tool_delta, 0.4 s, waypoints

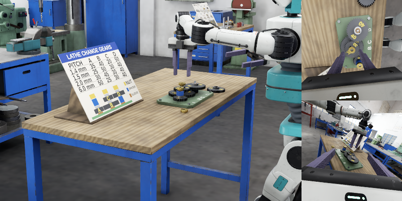R 422 405 2276, -90 7 -44, -44 -22 87, 128. L 151 454 2180, 0 100 0, 90 0 -43, 56. Base. Camera 1441, 0 26 97, 100 0 0

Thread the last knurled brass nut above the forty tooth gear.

R500500500 L393549506500500444500
